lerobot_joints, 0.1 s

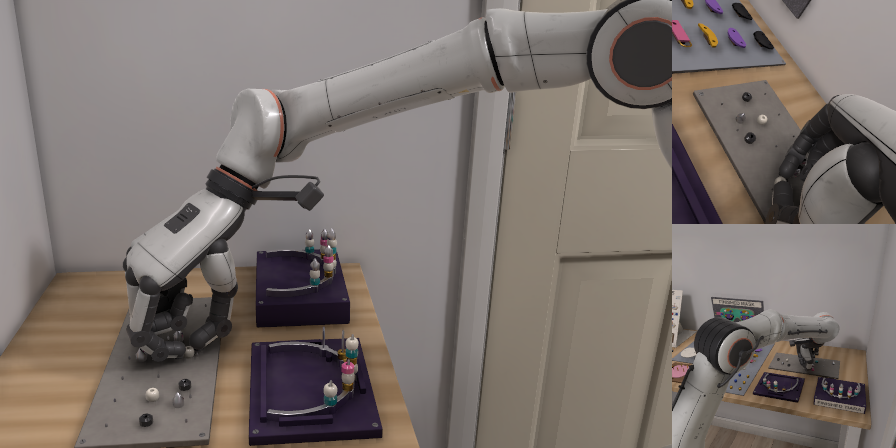R joints 42 31 80 22 62 -92, 642 -359 6, 0 0 -100, 97 24 0, 0, tips 24 52 155, 26 80 157, 9 62 105, -14 57 94, -30 55 84. Torso joints 329. Base. Camera 737 351 440, -35 -87 -36, -93 37 1
{"j1.pos": 41.9, "j2.pos": 31.1, "j3.pos": 79.7, "j4.pos": 21.8, "j5.pos": 62.0, "j6.pos": -91.9, "grip.pos": 0, "thumb_x.pos": 23.8, "thumb_y.pos": 52.1, "thumb_z.pos": 155.0, "index_x.pos": 25.7, "index_y.pos": 80.0, "index_z.pos": 157.4, "middle_x.pos": 8.9, "middle_y.pos": 61.9, "middle_z.pos": 105.4, "ring_x.pos": -13.8, "ring_y.pos": 57.3, "ring_z.pos": 93.6, "little_x.pos": -30.4, "little_y.pos": 54.9, "little_z.pos": 84.0, "t1.pos": 329.5, "forward.pos": 0.0, "left.pos": 0.0, "turn_left.pos": 0.0}

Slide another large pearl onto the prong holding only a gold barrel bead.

{"j1.pos": 42.0, "j2.pos": 31.1, "j3.pos": 79.7, "j4.pos": 21.8, "j5.pos": 62.0, "j6.pos": -91.9, "grip.pos": 0, "thumb_x.pos": 24.8, "thumb_y.pos": 57.3, "thumb_z.pos": 152.0, "index_x.pos": 26.6, "index_y.pos": 75.2, "index_z.pos": 154.0, "middle_x.pos": 8.9, "middle_y.pos": 60.9, "middle_z.pos": 100.4, "ring_x.pos": -13.8, "ring_y.pos": 57.3, "ring_z.pos": 89.6, "little_x.pos": -29.4, "little_y.pos": 56.0, "little_z.pos": 80.4, "t1.pos": 329.5, "forward.pos": 0.2, "left.pos": 0.0, "turn_left.pos": 0.0}
